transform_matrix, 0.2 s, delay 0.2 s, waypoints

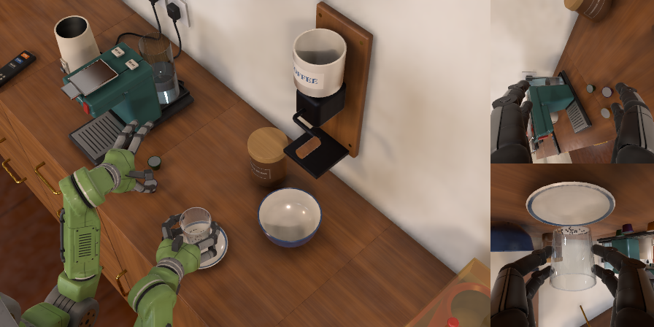R 561 211 96, 78 48 -41, -53 85 0, 56, tips 18 -35 146, 18 37 146, -18 39 146, -18 -38 146. L 563 389 195, 73 36 -58, -42 -42 -80, 126, tips 18 74 147, 18 -74 147, -18 -74 147, -18 74 147. Camera 156 -525 1451, 36 47 -80, 75 -66 -5
right matrix: -0.347 -0.526 0.776 0.561 -0.213 0.851 0.481 0.211 -0.913 0.002 -0.407 0.096; gripper: 0.056; thumb: 0.018 -0.035 0.146; index: 0.018 0.037 0.146; middle: -0.018 0.039 0.146; ring: -0.018 -0.038 0.146
left matrix: 0.534 -0.422 0.733 0.563 -0.831 -0.422 0.363 0.389 0.156 -0.803 -0.576 0.195; gripper: 0.126; thumb: 0.018 0.074 0.147; index: 0.018 -0.074 0.147; middle: -0.018 -0.074 0.147; ring: -0.018 0.074 0.147

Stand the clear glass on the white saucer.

right matrix: -0.347 -0.528 0.775 0.560 -0.212 0.849 0.484 0.212 -0.913 0.004 -0.407 0.090; gripper: 0.041; thumb: 0.018 -0.021 0.144; index: 0.018 0.016 0.142; middle: -0.018 0.018 0.143; ring: -0.018 -0.017 0.142
left matrix: 0.529 -0.427 0.733 0.562 -0.833 -0.424 0.354 0.389 0.160 -0.799 -0.580 0.195
